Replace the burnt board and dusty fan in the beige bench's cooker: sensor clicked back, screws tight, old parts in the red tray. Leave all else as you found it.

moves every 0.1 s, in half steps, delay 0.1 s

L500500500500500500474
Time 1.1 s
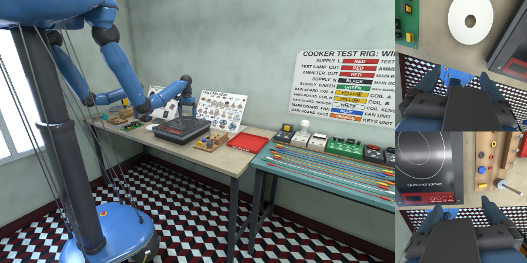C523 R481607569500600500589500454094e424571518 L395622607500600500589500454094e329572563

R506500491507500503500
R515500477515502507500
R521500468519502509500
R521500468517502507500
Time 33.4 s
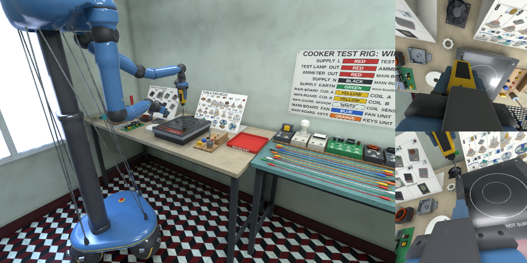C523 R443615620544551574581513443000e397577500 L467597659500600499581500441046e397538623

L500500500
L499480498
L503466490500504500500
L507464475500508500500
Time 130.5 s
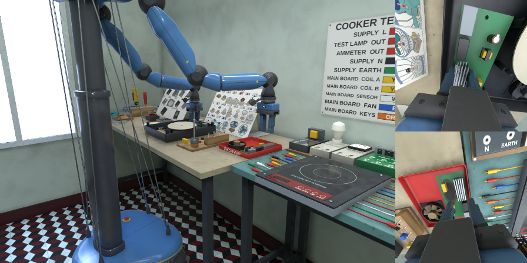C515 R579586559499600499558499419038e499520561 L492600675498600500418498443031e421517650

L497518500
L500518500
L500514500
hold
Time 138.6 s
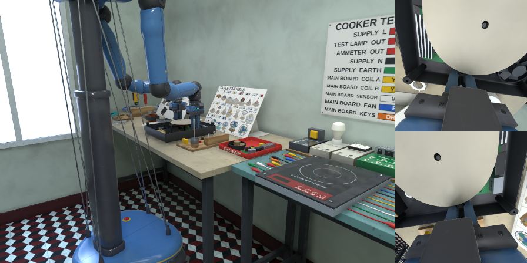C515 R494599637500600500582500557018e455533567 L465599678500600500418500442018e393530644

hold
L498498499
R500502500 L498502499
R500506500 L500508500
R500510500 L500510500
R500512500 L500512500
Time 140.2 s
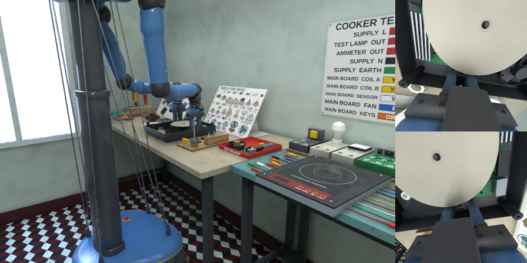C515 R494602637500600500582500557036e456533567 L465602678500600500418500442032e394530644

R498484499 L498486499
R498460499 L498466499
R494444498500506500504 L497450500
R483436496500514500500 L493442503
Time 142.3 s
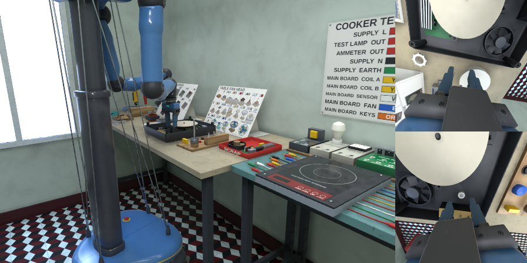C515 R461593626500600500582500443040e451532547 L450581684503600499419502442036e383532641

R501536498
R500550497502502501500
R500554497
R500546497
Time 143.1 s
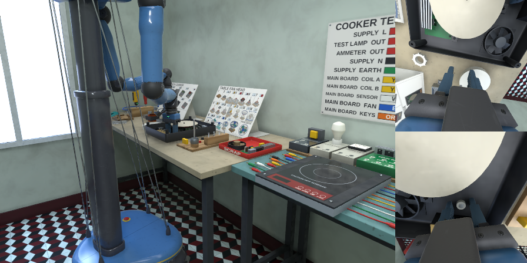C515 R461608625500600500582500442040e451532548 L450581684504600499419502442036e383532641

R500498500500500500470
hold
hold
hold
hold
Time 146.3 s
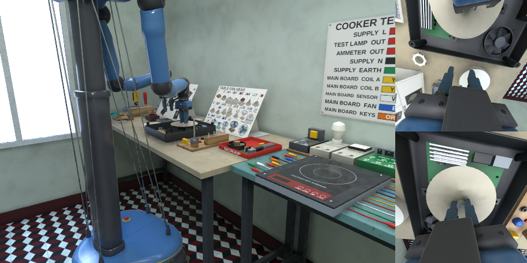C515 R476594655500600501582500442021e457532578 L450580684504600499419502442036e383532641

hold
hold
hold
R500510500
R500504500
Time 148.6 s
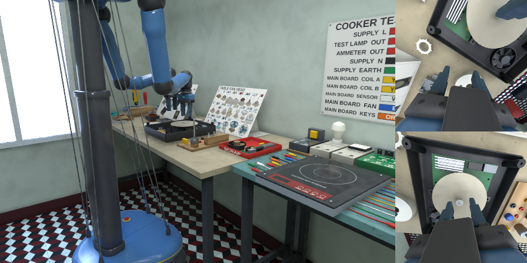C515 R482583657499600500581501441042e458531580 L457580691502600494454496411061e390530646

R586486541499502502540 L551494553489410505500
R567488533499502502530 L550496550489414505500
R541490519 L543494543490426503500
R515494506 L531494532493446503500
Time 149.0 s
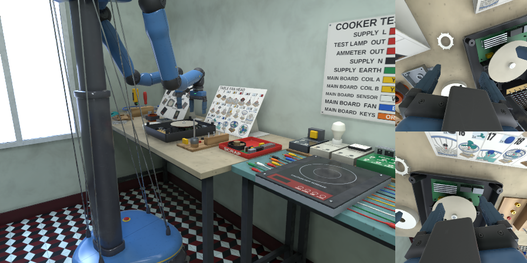C515 R498581666497600499580502440092e466527592 L468579703505599487519487403094e402525658

L519494518496466499500
L507496507498486499500
hold
hold
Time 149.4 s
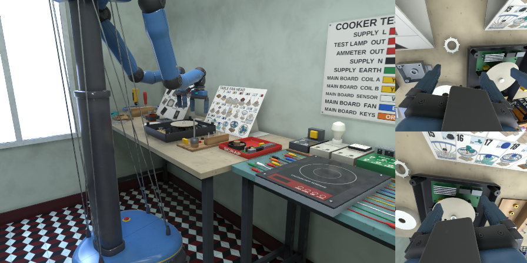C515 R499580666497600499580502440094e467526594 L471578706507599485539484409094e407521663

hold
B499499500
B497495500
B494490499
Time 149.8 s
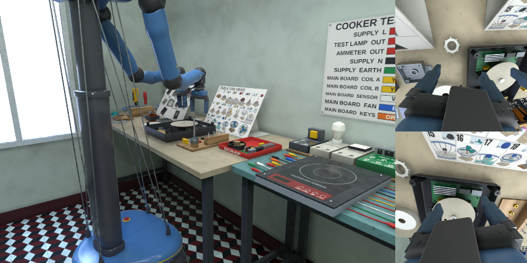C515 R499580666497600499580502440094e467526593 L471578706507599485539484409094e406521663

B491486497
B488481496
B485476496
B482472495
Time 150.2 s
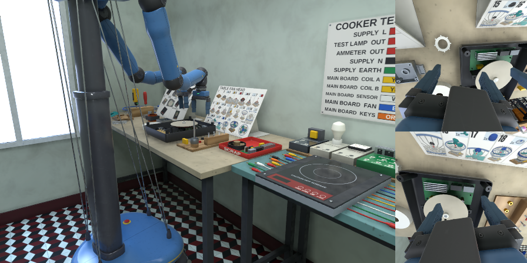C515 R502580657498600499579501439094e469526586 L475578697507599485538484409094e409521656

B479468494
B477464493
B475462493
B474460493
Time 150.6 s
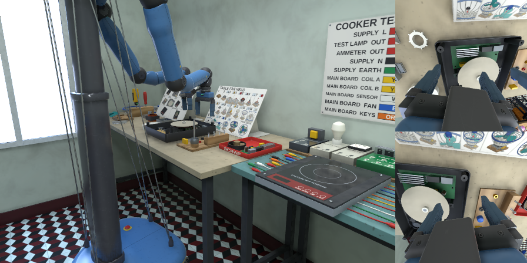C515 R509580638497600499578502437094e474526569 L482578679507599485536484408094e415521639

B472457492
B471455492
B470455492
B471454491
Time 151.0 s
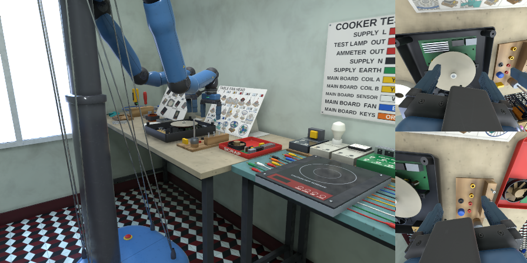C515 R516580612497600499576502436094e480526545 L490578654506599485534484407094e422521617

B471454491
B471455492
B471456492
B472458492
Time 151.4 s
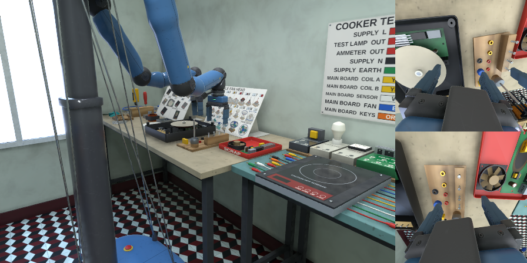C515 R524580586497600500575502434094e485526520 L499578628506599485531484406094e430521593

B474460493
B476462493
B478466493
B480470494
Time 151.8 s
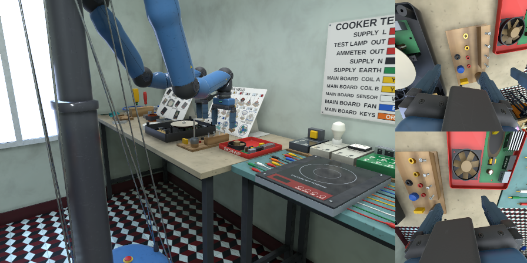C515 R529580563497600500573502432094e490526497 L505578606505599485529484406094e436521572

B483474495
R498500503500500500500 B486477496
B489482497
B492487498
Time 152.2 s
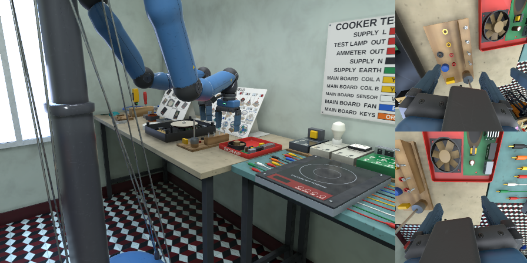C515 R532580548497600500572502431094e492526482 L509578591505599485528484405094e440521557

R500500503 B495492499
hold
B499496499
B499490498
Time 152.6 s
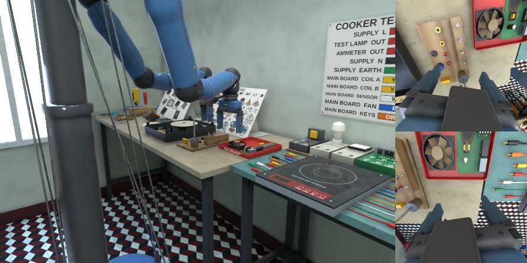C515 R534580544497600500572502431094e493526477 L511578588505599485528484405094e441521553

B499482497
B498475496
B497468494
B497462493
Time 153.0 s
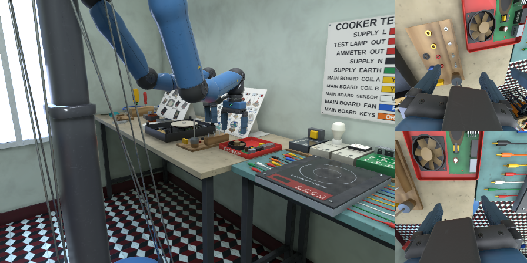C515 R539580537497600500571502430094e497526471 L517579581505599484527484405094e446521547

B496456493
B495452493
B495449492
B496445491
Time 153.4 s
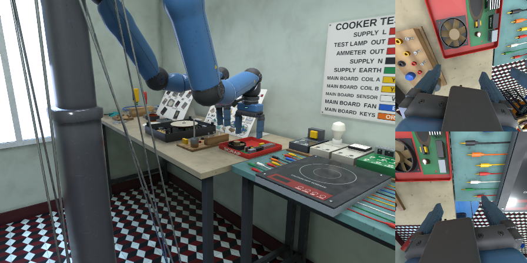C515 R553580518497600500570502428094e509526453 L531578562505599485524484404094e459521531

B495442490
B495441490
B495441490
B495442490
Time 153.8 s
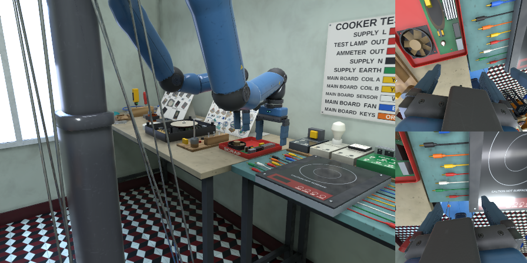C515 R570580493497600500567502426094e523526431 L550578537504599485522484404094e476521510

B494444491
B495446491
B496450492
B496455492
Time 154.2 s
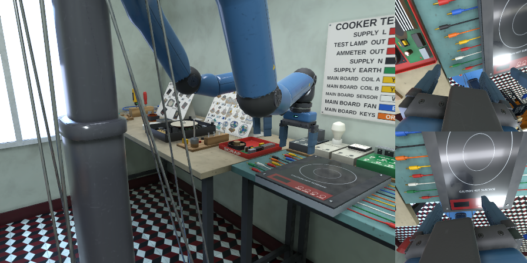C515 R585580468497600500565502424094e537526407 L566578514504599485519484403094e492521488

B496459493
B497464494
B498471495
B498479496
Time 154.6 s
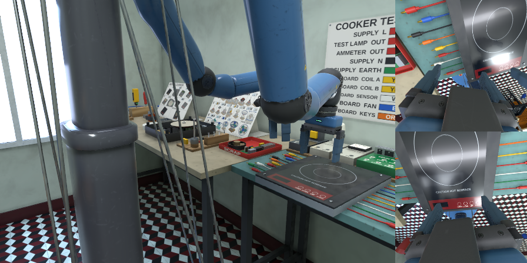C515 R595580451497600501564502423094e547526390 L578578497503599485517484403094e503521471

B499486498
B500493499
hold
hold
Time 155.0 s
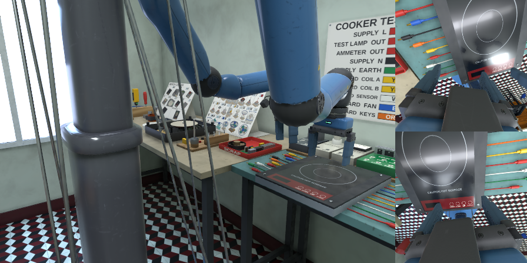C515 R598580446497600501563502422094e550526383 L581578491503599485516484403094e507521465

hold
hold
hold
R526508498505502503500 L514516498500486500500
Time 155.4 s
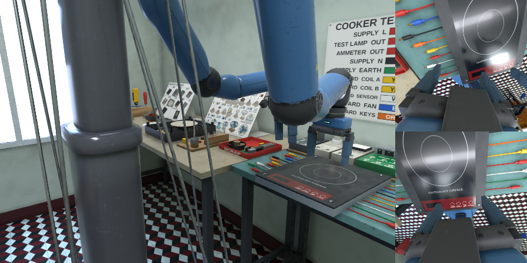C515 R598580446497600500563502422094e550526384 L581578492503599484516484403094e507521465

R553520501510504507500 L530534499500472500500
R579528502516506509500 L537544499500464500500
R595536501518508510500 L539548500501462498500
R584540498513508506500 L532542500498462499500
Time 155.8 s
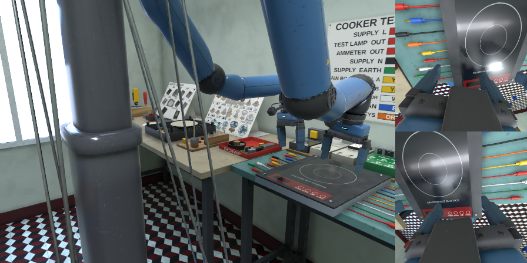C515 R611585446492599509560512421094e557524385 L587586492506599485537484408094e511519466

R563538498508506503500 L522536501496466499500
R534534497 L512528501498478499500
R511528498 L502522501501490498500
R500516500501500498500 L497512500
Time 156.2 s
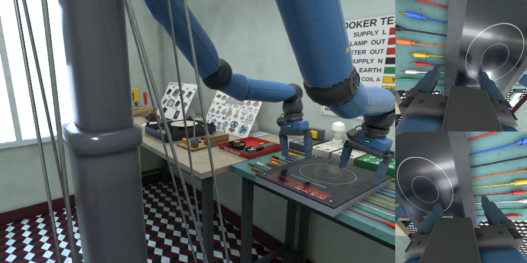C515 R623594446489598514557518420094e569517389 L592594492510598486555483418094e516515468

hold
L498500499500500500500
hold
hold
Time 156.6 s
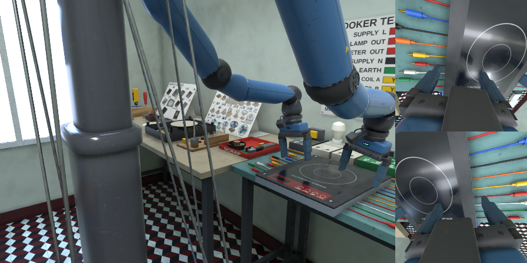C515 R623595446490598515557518420094e569517389 L591595492510598486556483419094e516515468

hold
hold
R497516505 L499516504498498499500
R494534508 L500532507
R495538511 L503536502
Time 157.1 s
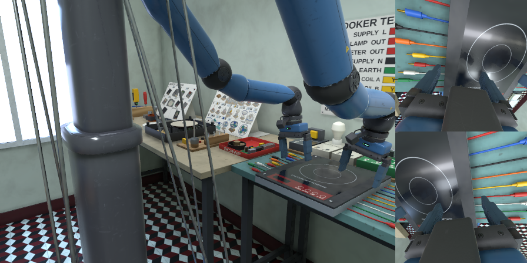C515 R623597446490598515557518420094e569517390 L591597492510598485556482419094e516515468

R496532509 L505532496
R494524508 L506524492
R494514508 L507512490500500500500
R492504511 L506504487
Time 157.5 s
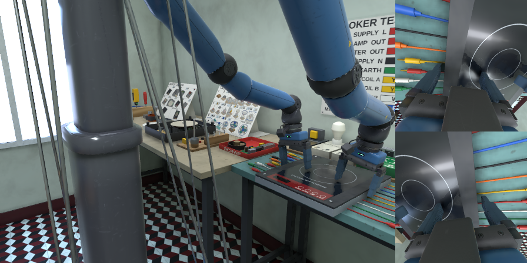C515 R622604449489598515557518420094e572514393 L592604492510598485556482419094e521511470

R490500515 L508500486
R490498515 L509500484
R487498518 L514500480
R486498520 L512498479
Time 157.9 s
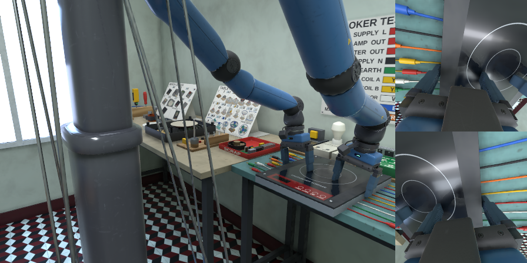C515 R621605450490599513557516419094e572513395 L593605491510599486557483419094e523509470

hold
hold
R486486520 L515486479
R486472520 L515472479
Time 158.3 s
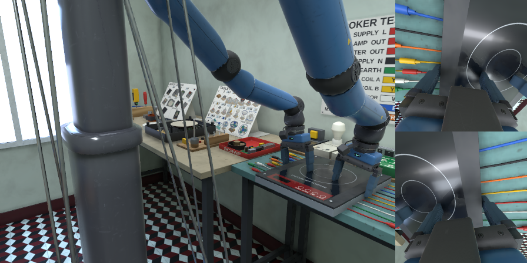C515 R621605450491599513557516419094e572513395 L593605491509599487557484419094e523509470

R488454521 L514454480
R483444520 L511444478
R472442512 L501444471
R459446503 L486446464
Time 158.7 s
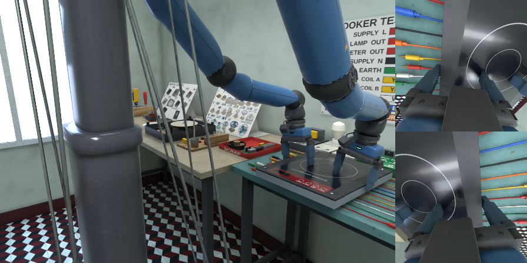C515 R621598450490599513557516419094e569516392 L593598491509599486557484419094e518514467

R437446492 L466444451
R419442482 L448442442
R408444474506500499500 L436444435498500496500
R404446474507500497500 L432444433499500494500
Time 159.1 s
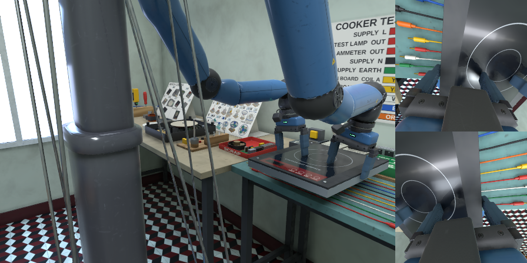C515 R611587444490599513557516419094e557525383 L583587485509599486557483419094e504524461

R404446474507500497500 L431446432500500493500
R405448475508498496500 L432446433500500493500
R405446475509498494500 L434446434501500491500
R406444473509500494500 L434444434502500490500
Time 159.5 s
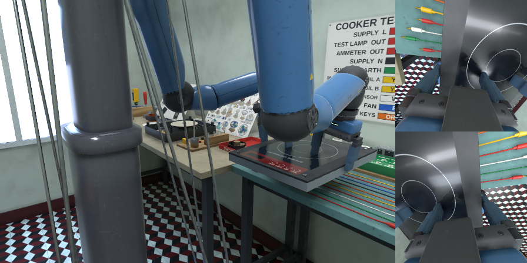C515 R593576434494599515557516420094e541532369 L565576474513599489556483419094e485531452

R405444475510498497500 L434444434501500491500
R407444476510498497500 L434444434500500493500
R411446477 L437446436500500493500
R416450480506498499500 L444452441
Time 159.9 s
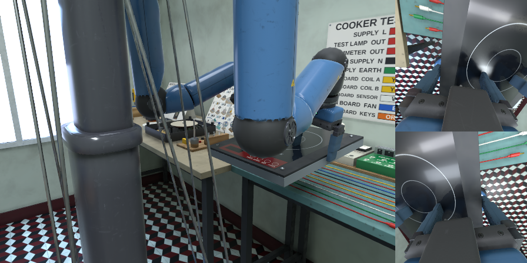C515 R576565424499598519558516420094e527533355 L548565464518598493555484418094e466533445

R430460488 L458462448
R446470496 L473470459
R467482509 L493482471
hold
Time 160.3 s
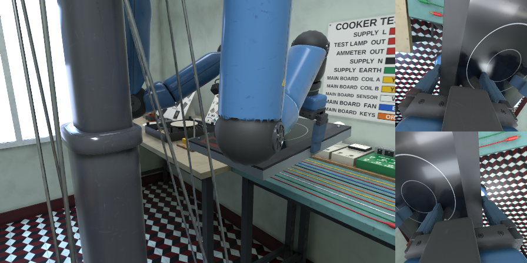C515 R563557417501598519558515420094e521532346 L535557457519598493555484418094e454532441

hold
R488494521 L515494482
hold
hold
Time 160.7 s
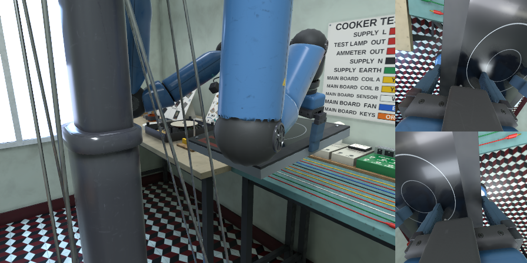C515 R563557416500598519558515420094e521532345 L535557457518598493555484418094e454532441

hold
B500501500
B500503500
B500504500
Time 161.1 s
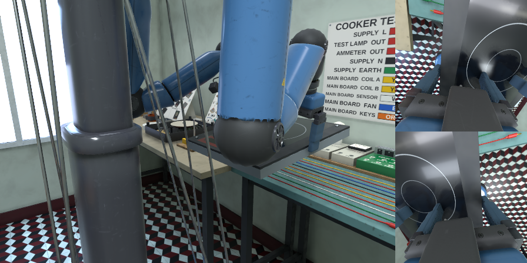C515 R562557416500598519558515420094e521532345 L535557456518598493555484418094e453532441

B501504500
B501505500
B501507500
B500508500
